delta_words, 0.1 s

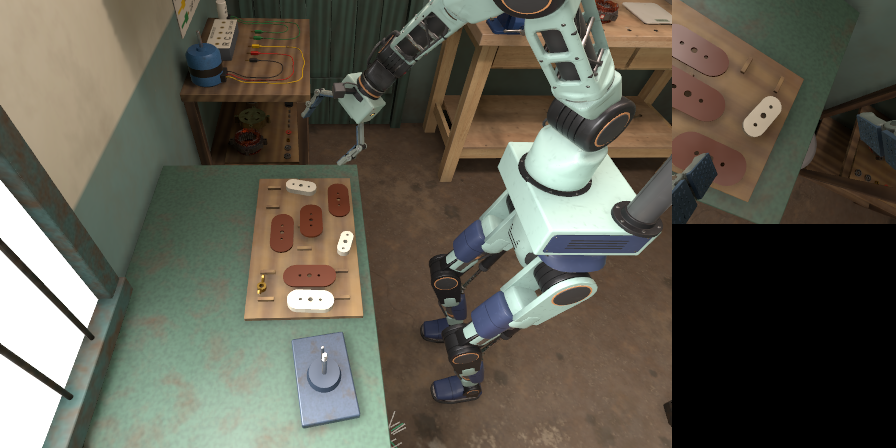R -12 635 821, -55 83 7, -61 -45 65, 138. Base. Camera 814, 3 76 65, 100 -3 0

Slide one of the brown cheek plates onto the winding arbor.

R left 1 down 1 near 1 B500500500
